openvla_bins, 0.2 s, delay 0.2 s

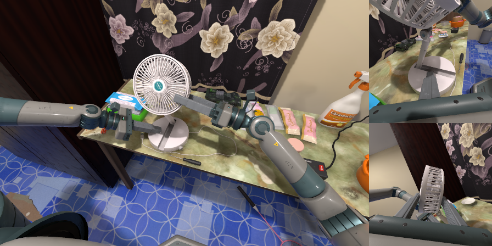R -8 -85 563, -91 -38 17, 28 -25 93, 72. L -113 30 727, 84 20 51, 22 73 -65, 0. Base. Head 17 48. Camera 610, 0 -67 -75

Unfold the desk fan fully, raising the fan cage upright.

128 130 129 161 135 121 129 128 128 128 128 128 128 2 128 128 128 128 128
